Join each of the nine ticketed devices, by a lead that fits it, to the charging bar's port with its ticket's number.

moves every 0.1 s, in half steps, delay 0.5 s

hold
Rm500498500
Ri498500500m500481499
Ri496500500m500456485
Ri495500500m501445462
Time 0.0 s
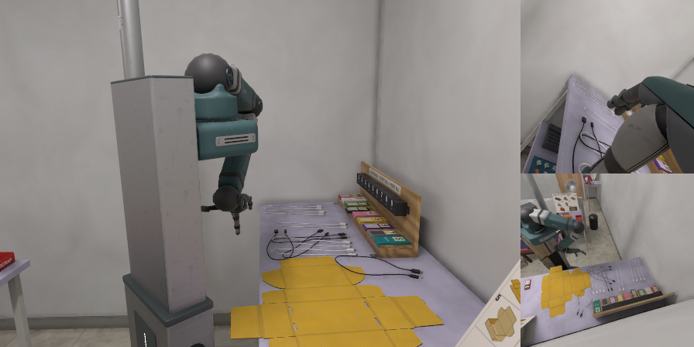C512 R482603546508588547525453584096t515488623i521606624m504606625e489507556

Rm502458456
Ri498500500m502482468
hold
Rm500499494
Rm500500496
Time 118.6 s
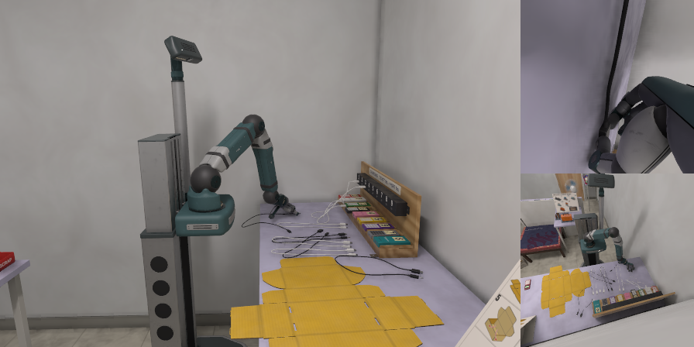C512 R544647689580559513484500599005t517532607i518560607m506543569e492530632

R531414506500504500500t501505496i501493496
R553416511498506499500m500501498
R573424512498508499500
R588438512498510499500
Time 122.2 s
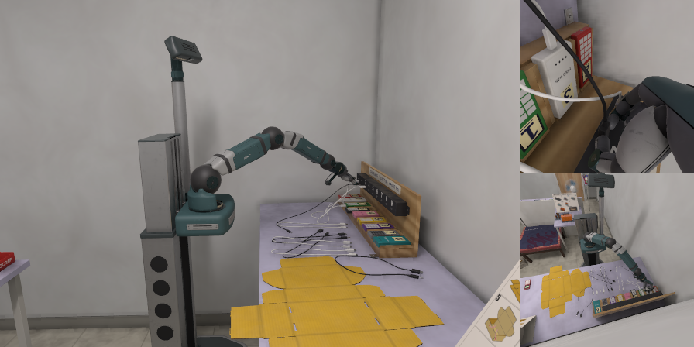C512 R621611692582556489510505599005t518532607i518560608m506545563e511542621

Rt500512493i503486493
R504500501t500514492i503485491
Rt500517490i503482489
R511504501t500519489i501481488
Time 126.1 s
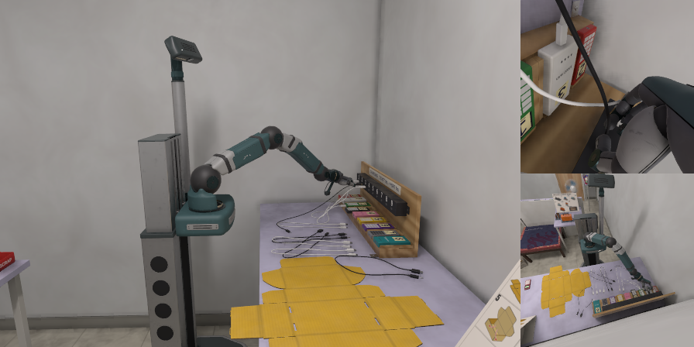C512 R619611693594534496504500600003t518534606i518559608m506543574e510542622

hold
Ri500498499
Rt500504499i500498498
Rt500503500i501497499
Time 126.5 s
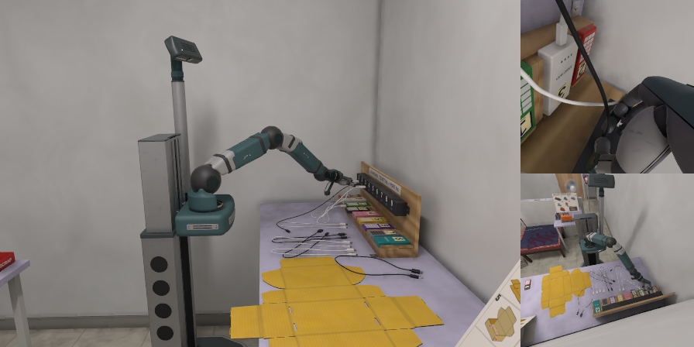C512 R619611693594534496504500600004t518530606i519553608m506543574e510542622

Rt500505500
Rt500504501i500498500
Rt500505500
Rt500505500
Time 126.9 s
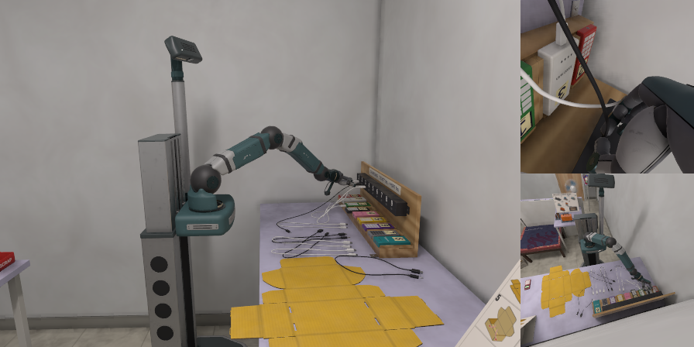C512 R619611693594534496504500600002t518530606i519550607m507543574e510542622

Rt500502499
Rt501506497i502494496m500500499
Rt501511494i502490493m500500497
Rt502513493i503488491
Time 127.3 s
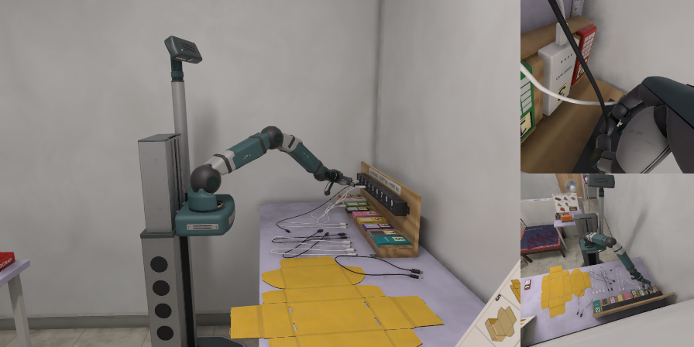C512 R619611693594534496504500600000t518534607i520549608m507543574e510542622

Ri503488491m500500497
R504500499t502513493m500500497
R510500497500502500500m500500497
R517498495m500500497
R524498496500502500500t501513493m500500497
R528498495500502500500m500500497
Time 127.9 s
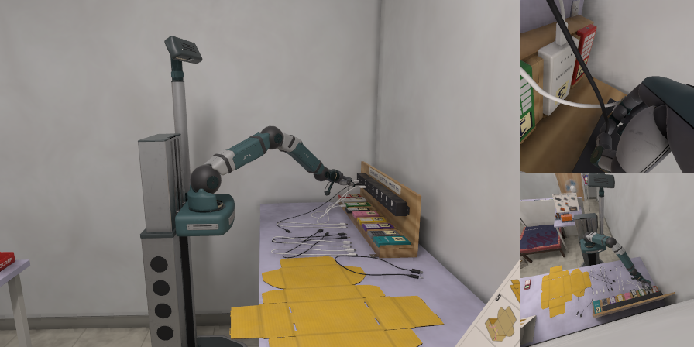C512 R619611693594534496504500600000t518536607i520548607m507544572e510542622

R528498495500502500500m500500497
R530498496i502489494m500500497
R528500495502502499500t501512496m500501498
R528500495
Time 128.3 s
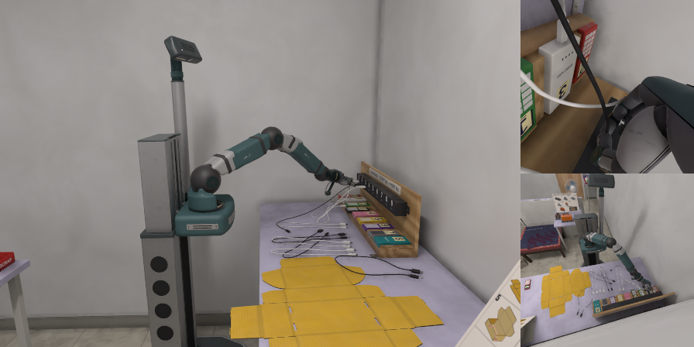C512 R620611692594534496504500600000t518537606i520548606m507544568e511543622

Rm500501499
hold
Rt501510498i502491497
R522500498t500503501i500501501m500499504
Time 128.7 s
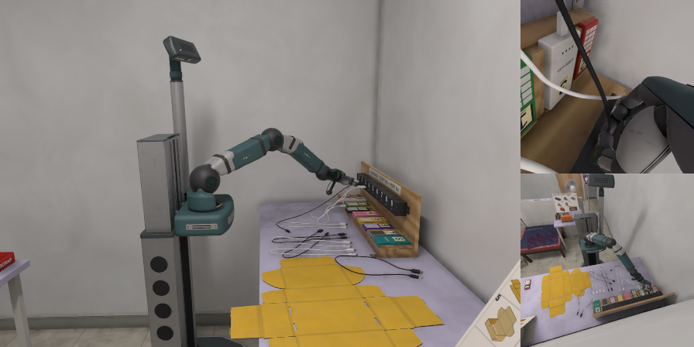C512 R622611692594534495505501600000t518537604i520548604m507544564e512544621

R518500499t499494503i498513504m499499509
R515500500t499490504i497518504m499499507
R510500506t499488506i497519506m500500504
R503498510500498500500t498486507i496519507m500500502
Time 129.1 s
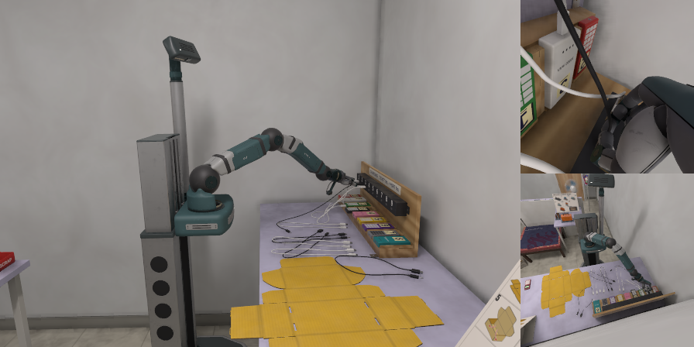C512 R622611691594534495506500600000t518537603i520548604m507545563e512544621

R500492506501500502500t498487505i497516506m500500502
R493476504502500508500t497488504i499503501m500500503
R480460503504502522500t499497500i500496499
R468454503505508540500t500504499i501494499m500500502
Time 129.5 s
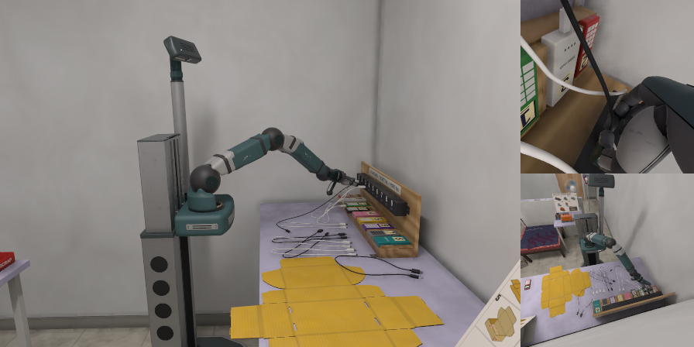C512 R622611690594534494506500600000t518536602i520555602m506544570e512543621

R468458498505512548500t501505499
R476468496503512543500
R484480496501510529500
R493490498
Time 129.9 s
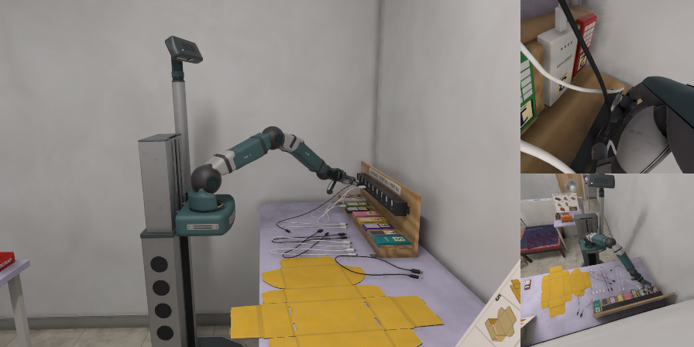C512 R622609691593536495506499600022t517522608i516574609m506544572e511541620

R499498498499502504500
R503500497
hold
hold
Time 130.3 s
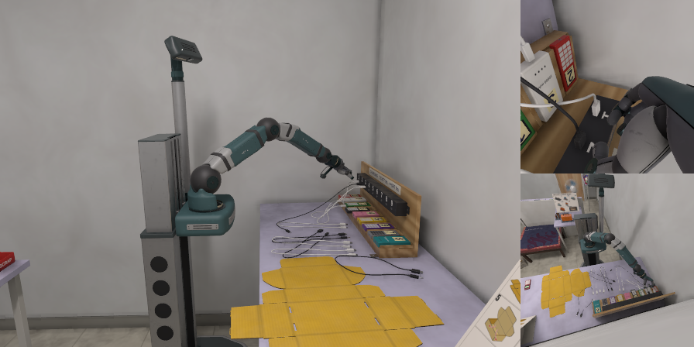C512 R615601691578562490514499599016t517525607i517568608m506543574e507532619

R486506485503504503500t500503500i500495500
R471514468506508509500
R456520452510514514500
R444528438511518520500t500503500i500498500
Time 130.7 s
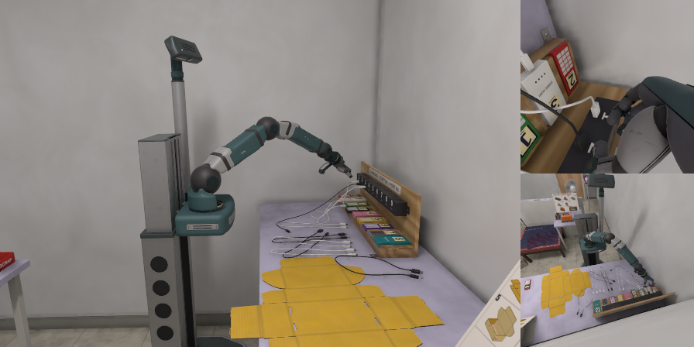C512 R614600690573567488516500599015t517526607i517568608m506543574e507532619

R436532430512520522500t500501498i501496498m500500499
R432532429514520521500t500501500i500499500m500501500
R432532429514522521500t501502498i501496498m500500499
R432532429512522524500t501501501i500502501m500500501
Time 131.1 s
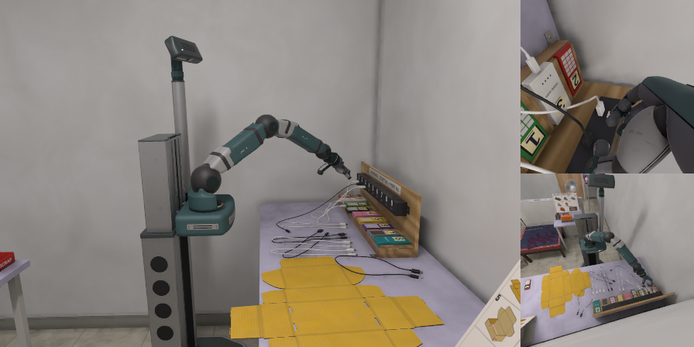C512 R611602687571569488519498598011t517528607i517565608m506543574e505528617

R432532429512522524500
R430534432512524522500
R430534432512524522500
R430532432512524522500
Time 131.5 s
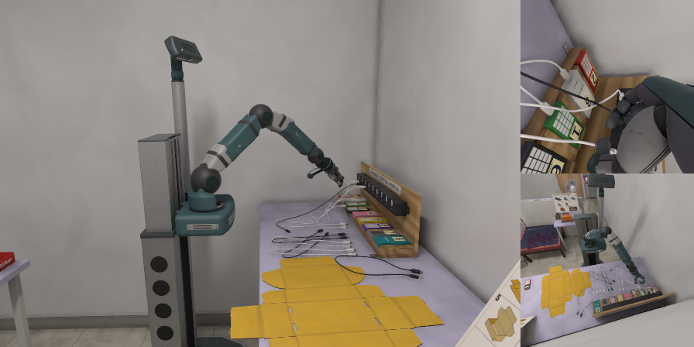C512 R597609673558580486533492594008t517530606i518562607m506544574e499517611

R429532434511526520500
R427534435513526519500
R427534435511526520500
R425534435511526520500
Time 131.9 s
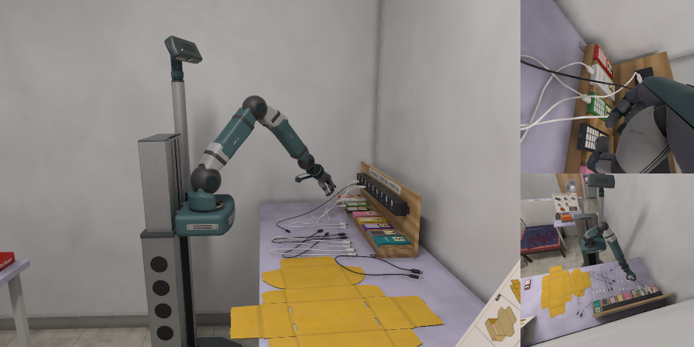C512 R581616659542590486550490586007t518531607i518563608m506544574e494510605

R423534438511526520500
R424534439511528520500
R426532441511528518500
R431530444510526516500
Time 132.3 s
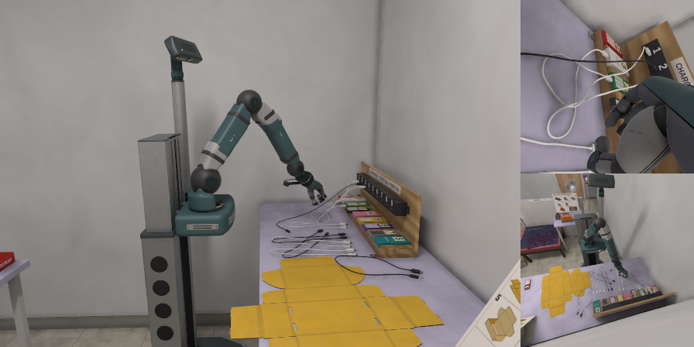C512 R564624645526596489566490574007t518531607i518563608m506544575e489504599

R445524457507520513500
R463516470504514509500
R481508484
hold
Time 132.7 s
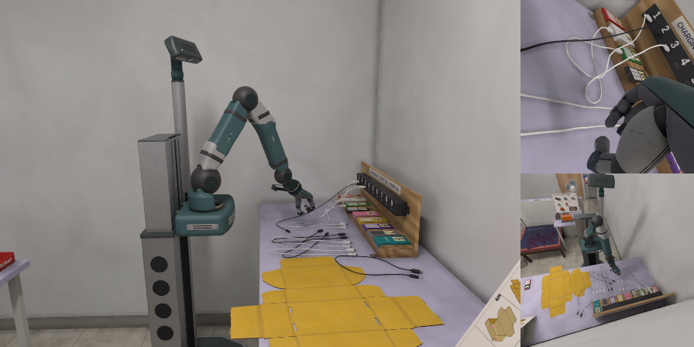C512 R547631632511599495581494558007t518531607i518563608m506544575e486501596

hold
hold
hold
R490512511498492501500
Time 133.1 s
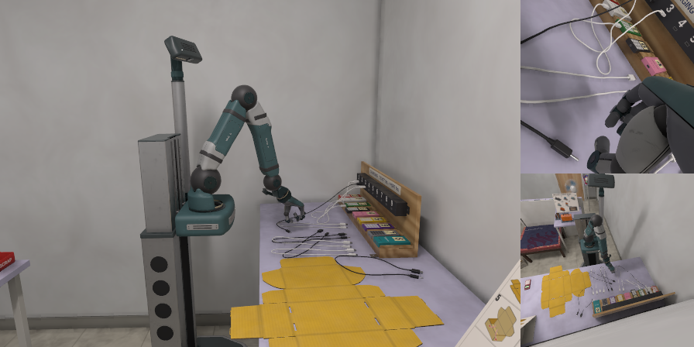C512 R534636623501600500589498545007t518531607i518563608m506544575e485501594

R478524520494484500500
R472536520493482498500
R471544516495482497500
R482544509
R491536504500496500500
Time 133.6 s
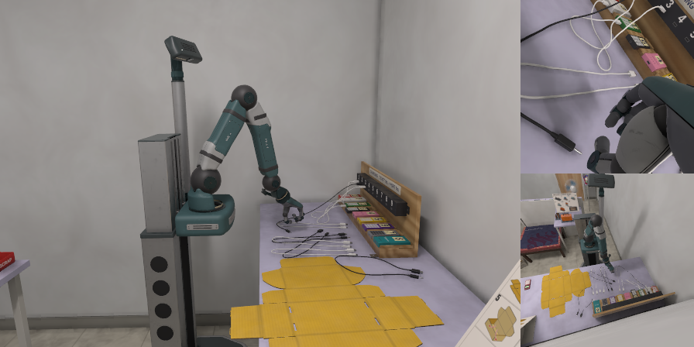C512 R534637622501600500590499544007t518531607i518563608m506544575e485501594

R496520501
hold
R500502500t499499500
Ri499500500
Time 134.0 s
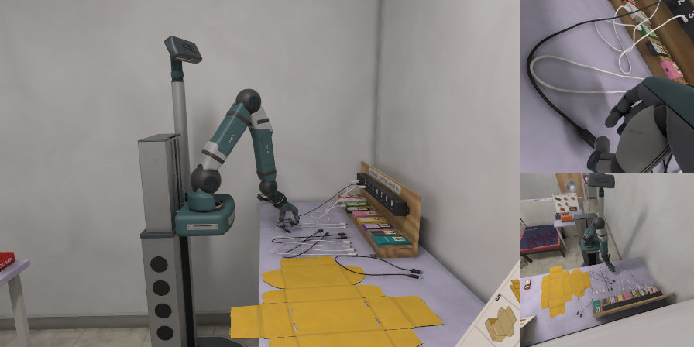C512 R528644625502600496583500555007t518531607i518563608m506544575e490505599

Rt500505500i500495501
Rt500505500
hold
Ri501495500
